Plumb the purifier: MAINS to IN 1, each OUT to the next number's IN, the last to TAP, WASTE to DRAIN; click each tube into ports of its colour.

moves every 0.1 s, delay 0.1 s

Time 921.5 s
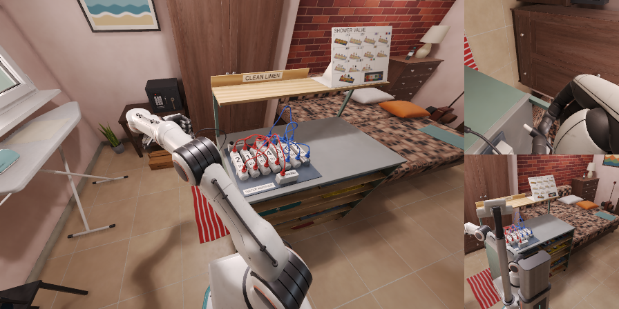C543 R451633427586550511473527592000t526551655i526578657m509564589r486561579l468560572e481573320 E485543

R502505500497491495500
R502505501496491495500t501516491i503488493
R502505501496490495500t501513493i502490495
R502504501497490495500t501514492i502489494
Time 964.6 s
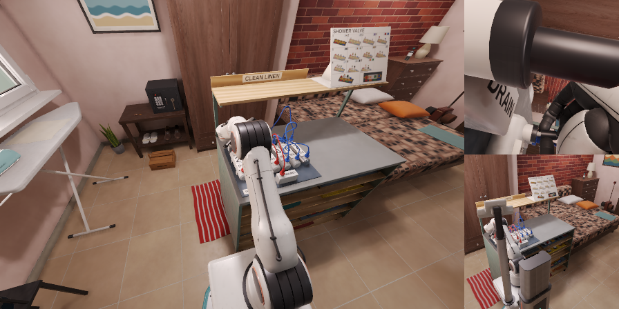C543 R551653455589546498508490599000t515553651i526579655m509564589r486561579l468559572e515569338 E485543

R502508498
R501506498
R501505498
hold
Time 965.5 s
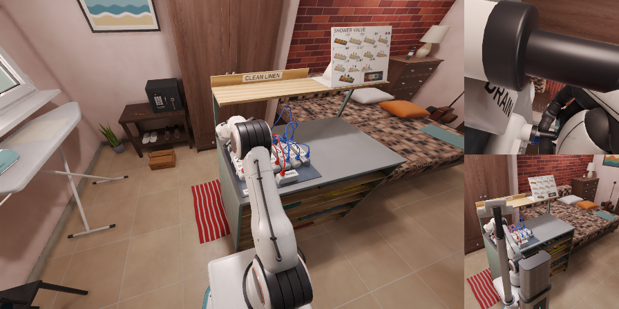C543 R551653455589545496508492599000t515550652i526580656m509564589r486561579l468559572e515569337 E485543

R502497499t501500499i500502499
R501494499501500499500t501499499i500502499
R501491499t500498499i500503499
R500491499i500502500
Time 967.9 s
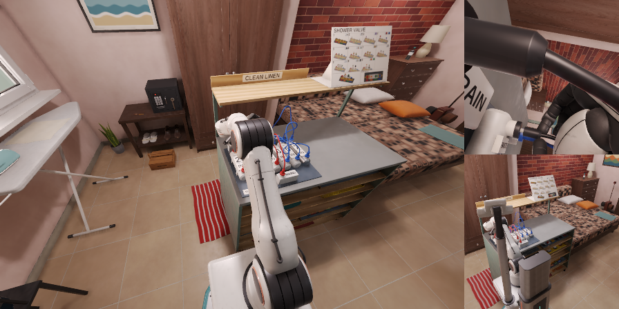C543 R551646454590544497509490599000t524549654i526576657m509562604r486558593l470555584e515566335 E485543

Rr500500496
Rm500500495r500500496l501501496
Rm500500496r500500496
Ri501496498m500500496r500500496l500501497
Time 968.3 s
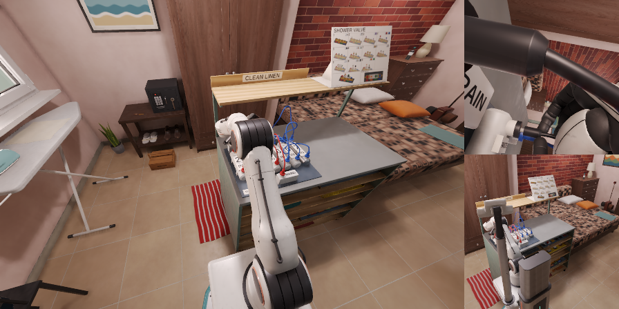C543 R551646454590544497509490599000t524549654i527576657m509562598r486557588l470557579e515566335 E485543

Rt501505499m500500496r500501496l500501497
Rm500500496r500501496l500501497
Rm500501496l500501497
R501501499t501510496i501491495m500501499r499502498l500500499
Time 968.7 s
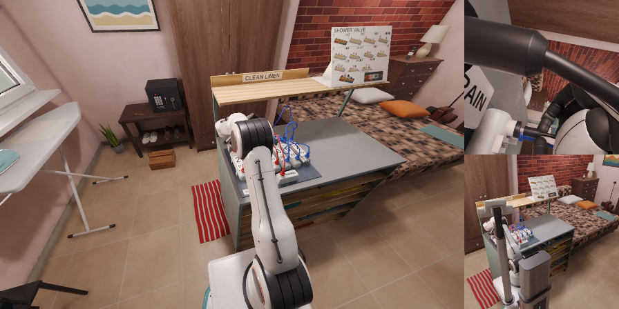C543 R551646454590544497509490599000t524550655i527576657m509562593r486558583l470558575e515566335 E485543

R501504499t503518492i503484490r499501500
R501508498t504526486i505476484m500501500r499501499
R500514498t506529483i506473481m500501499r500501498l500501499
R500519498t506528484i506473481m500501498l500501498
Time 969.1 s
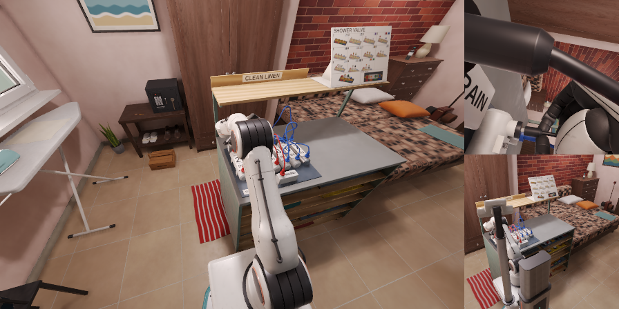C543 R551646455590544497508489599000t521555653i527574655m509563592r486559582l469558575e515567335 E485543

R499522497i506474482m500501498r500502498
R497523496t510524486i506475483
R493515498t512526484i506474481m500500499r500501499
R492510498500499498500
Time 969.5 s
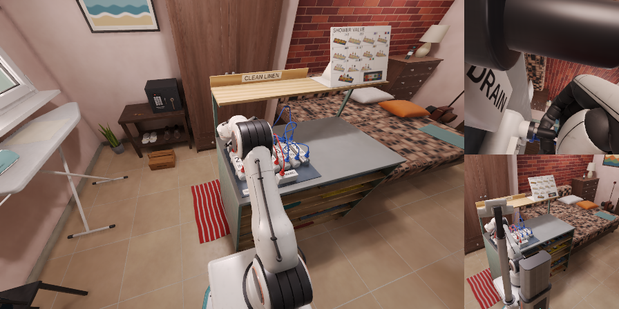C543 R552652455589545496509490599000t517561652i528568654m509564589r486561580l469559573e515568337 E485543

Rt512526483l501501499
Rt513526483
Ri506475479r499500499
hold
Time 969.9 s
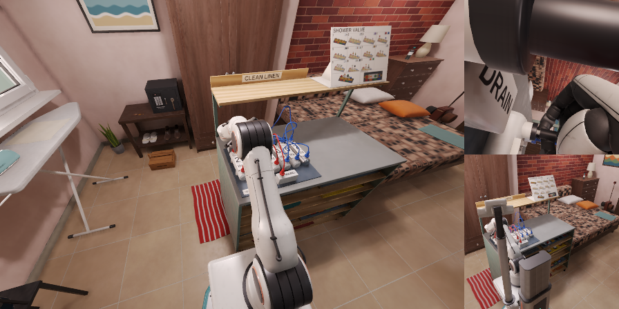C543 R552653455589545497509489599000t515562652i528568655m509564588r486561580l469560572e515569337 E485543

R494504498t513524484i505477480m500500501r499500500l500500501
R499500499t511512492i503490490m500498506r500499502l502497503
R502498499t510493501i499509499m500496509r501497509l502497508
R502498499t508484503i497519502m500500511l501498507
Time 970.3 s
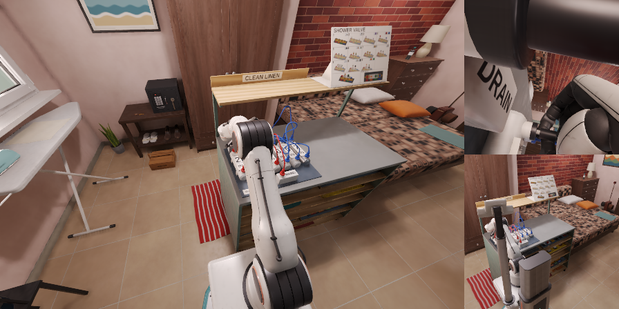C543 R553652455589545497509490599000t516561652i527569654m509562590r485560581l469558574e516569337 E485543

Rt508485502m500500510r500498507l500499505
R499500499t504489501i498511502m499500508r500499504l500499502
Rt502496500m499501507r500500503l500500502
R502499499t501499500i500501500m499501508r500500503l500500502
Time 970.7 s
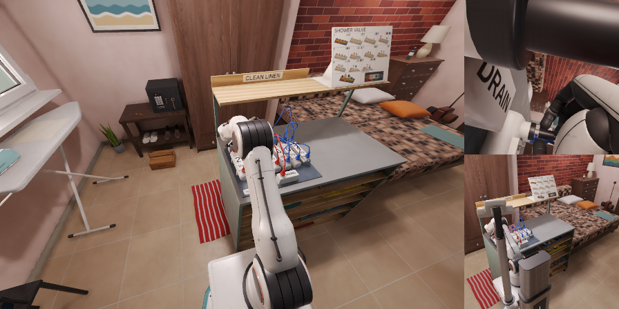C543 R553652455590544497508490599009t524544655i525588657m509561601r486557590l469556581e516568337 E485543

R503499499t500501500m500501509r500500503l500500502
Rm500502509l501500502
Rl501500502
hold
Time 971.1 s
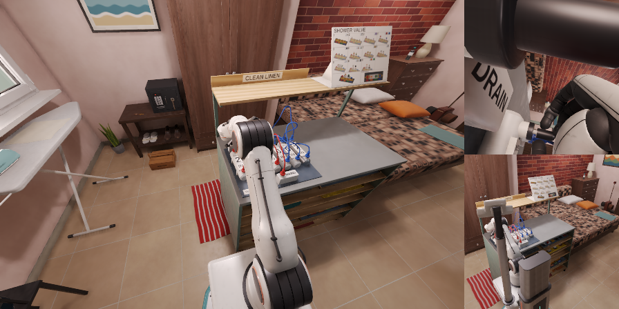C543 R553651455590544497508489599009t525545655i525588657m509561607r486557593l470556583e516568337 E485543

Rl500499501
hold
Rm499501503
Rm499501502
R504501499m500500502
R502500499t500501499i500499499m500500499
R499499499t500504498i500496498m500500496r500500498l501501498
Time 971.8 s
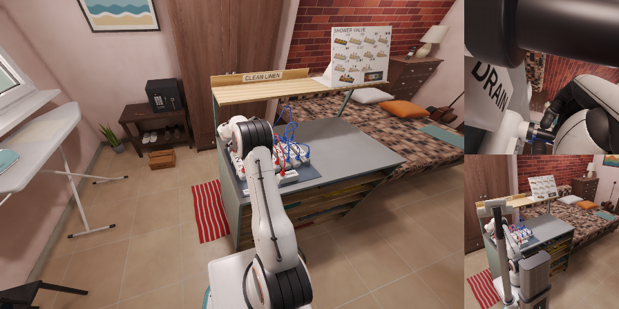C543 R553651455590544497508489599008t525545655i525588656m509562607r486557593l469555585e516568337 E485543

R497497499t500501500i500499500m500500498r499500500l501500500
R496495499r500500501
R496492500
R497491499
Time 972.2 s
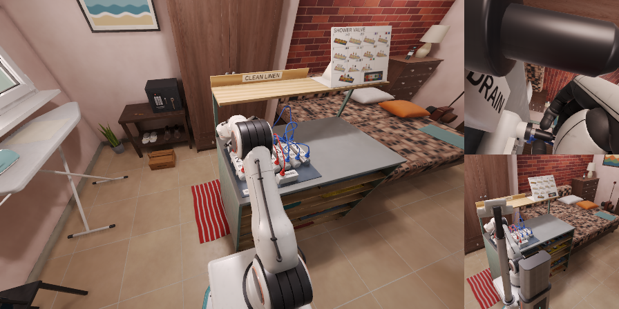C543 R552650455590544497508490599007t524545655i525587656m509562605r486557594l470555584e516568336 E485543

R497492499
R497493499t500501499
R498493499
hold
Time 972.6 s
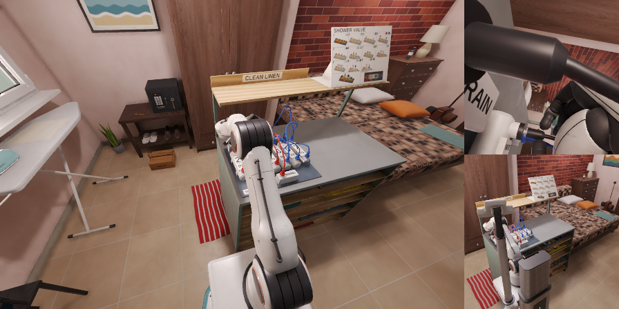C543 R550647455590544497508490599007t524546655i525587656m509562605r486557594l470555585e515567335 E485543

R500498499t500501499
hold
hold
R500498498
Rt500502499i500498499m500500499r500500499l500500499
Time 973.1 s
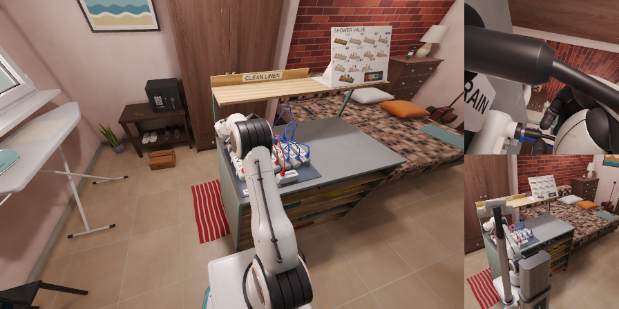C543 R550646455590544497508490599007t524546654i525587656m509562605r486557594l470555585e515567335 E485543

R501498498t500504499i500496499m500500496r500500496l500501497
Rt501506498i501494497m500500495l501500496
R501499499i501495498m500500495r500500496l501501496
Rt501505499i501496499m500500496r499500496l501501496
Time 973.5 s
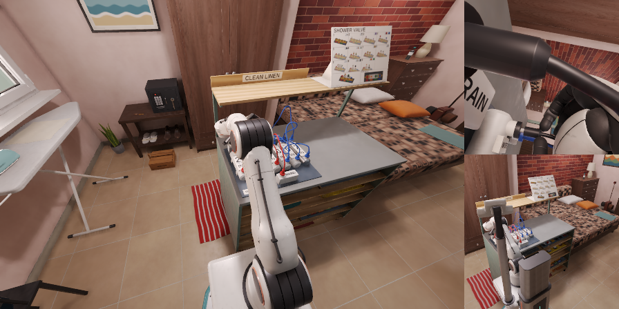C543 R550646454590543497508489599001t525550653i526582654m509562601r486557590l470556581e515566335 E485543

Rt500503500i500499501m500500496r499500496l501501496
Rm500500496r500501496l500501497
Rm500500496r500501496l500501497
Ri500499500m500500496r500501496l500501497
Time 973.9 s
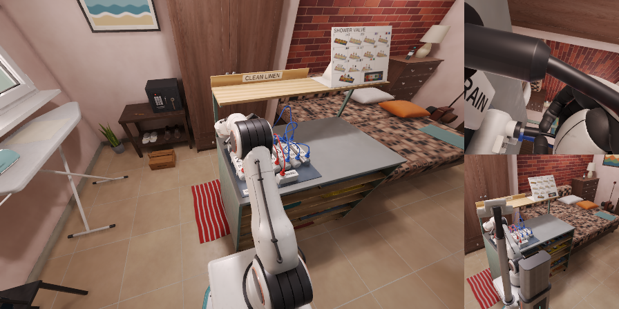C543 R550646454590543497508489599000t524552653i526581655m509562595r486558585l470557577e515567335 E485543

Rt500503500i500498500m500501496l500501497
Rr499502498l500501498
Rm500501498r499502498
Rt501503499i500498500
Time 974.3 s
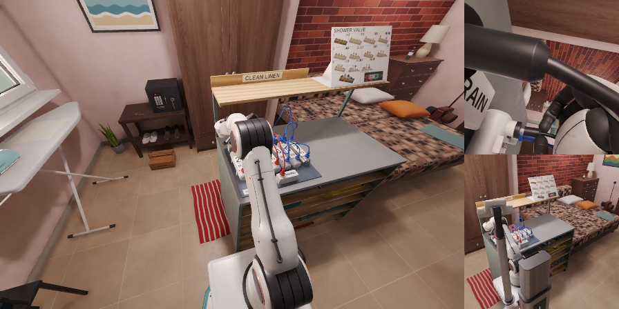C543 R550646454590543497508489599000t524552654i526580655m509563591r486559582l469559574e515566335 E485543

Rt501502499i500499500m500500502r500500502l501499502
Rt501500500i500501500m500499508r500498506l501498505
R500499499t500498501i499503501m500498512r500498512l501497509
R499499499i499503501m500499507
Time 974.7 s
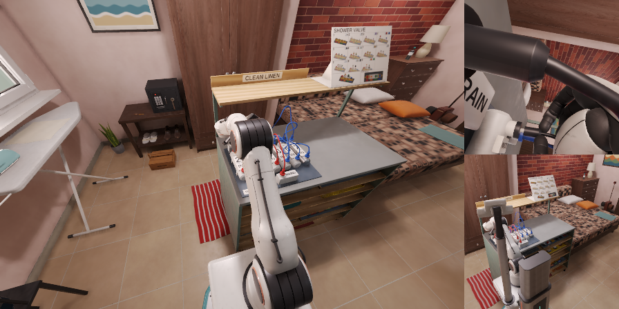C543 R550646454590543497508489599000t524551654i526582656m509562598r486558587l469556579e515566335 E485543

Rt500498500m500500503l501499505
Rm500500503r500500502l500500503
Rt501499500
Rt501499500m500500503
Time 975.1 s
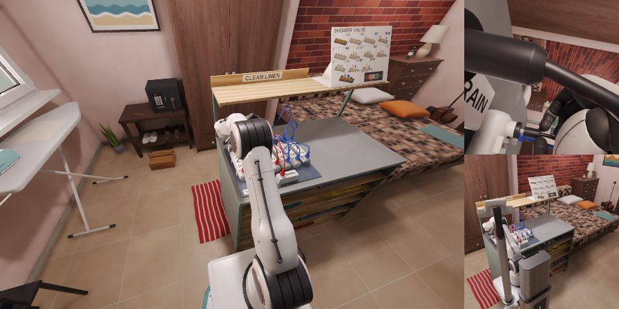C543 R550646454590544497508490599002t524549654i525584657m509561603r486557594l469555584e515566335 E485543

Rt501500500i501497500m500501503l501500500
Ri501495500
Ri501494500
Ri500494500
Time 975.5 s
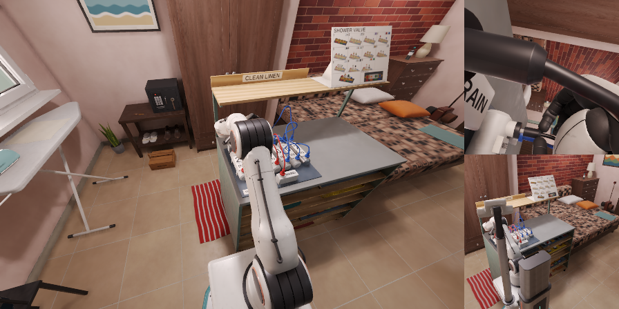C543 R550646454590544497508490599000t525549655i526580657m509562606r486557594l470555584e515566335 E485543

Ri500494500
Rt500502499i500499498m499500499
Rt500505498i500498497m500500496r500500496l500501497
Rm500499495l501500496
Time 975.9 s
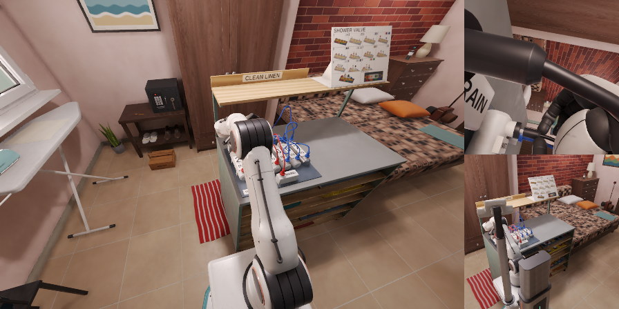C543 R550646454590544497508489599000t524549655i526577657m509562605r486557594l470556584e515566335 E485543

Rt501505498i501496498m500500495r500500496l501501496
Rm500500495r500500496l501501496
Rm500500496r500500496
Rm500500496r500501496l500501497
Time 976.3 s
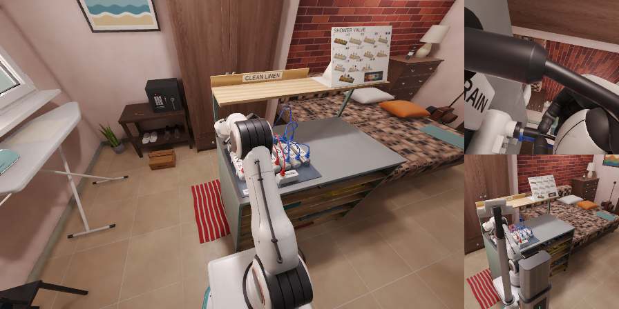C543 R550646454590544497508489599000t524550654i527577656m509562598r486557587l470557578e515566335 E485543

Rt500505499m500500496r500501496l500501497
Rm500500496r500501496l500501497
Ri501496498m500500496r500501496l500501497
Rt501505498i501495498m500501496l500501497
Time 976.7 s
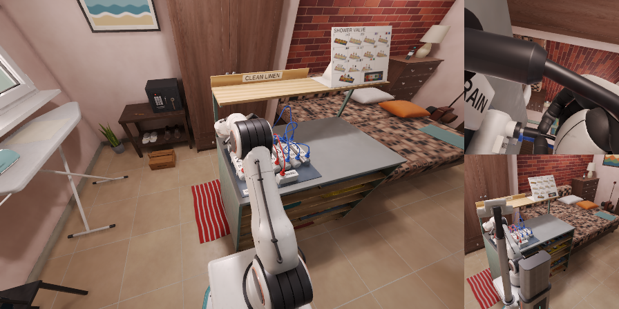C543 R550646454590544497508489599000t524551654i527577656m509562593r486558582l469558575e515566335 E485543

R500500499r499502498
Rm500502498r499502498
Rt501506498i500494497
Rr500502499
Rt501507497i501493497
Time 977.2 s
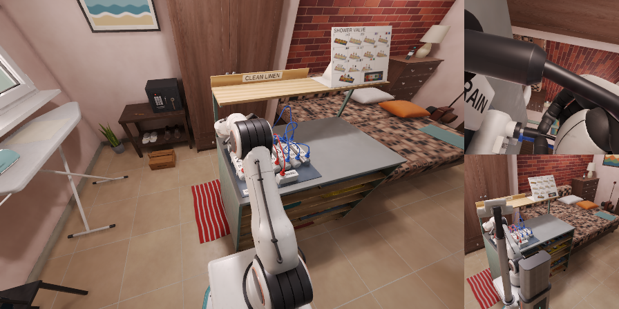C543 R549646454590544497508489599000t524551654i526577656m509564589r486561580l469559572e515566335 E485543

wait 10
R502500499t502510496i502490495m500500501r500499500l501500501
R503500499t503520490i504482489m500499503r500499502l501499502
R504501499t505529483i506473481m500499502
R504502500t505531482i506472480m499500500r499500500l501500500
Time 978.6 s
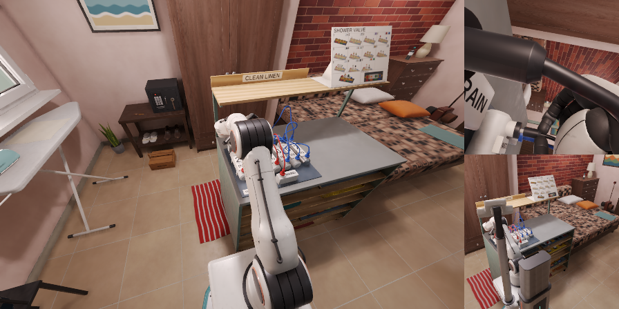C543 R550646454590544497508489599000t524552654i526576656m509564590r486561580l469559573e515566335 E485543

R503504499m500501498l500501499
R502507499r500501498
R502510499
R502512498l500500499
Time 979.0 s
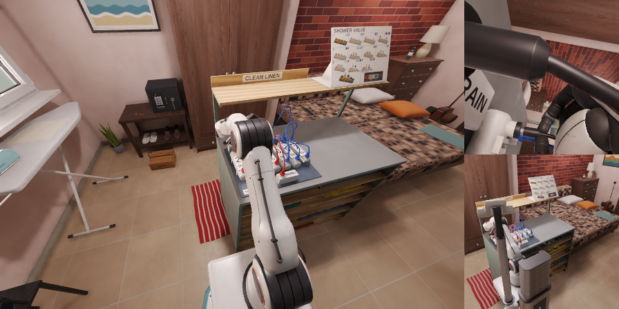C543 R550646455590544497508489599000t523554653i527576656m509564590r485561581l469559573e515567335 E485543

R502512498
hold
hold
R504511497
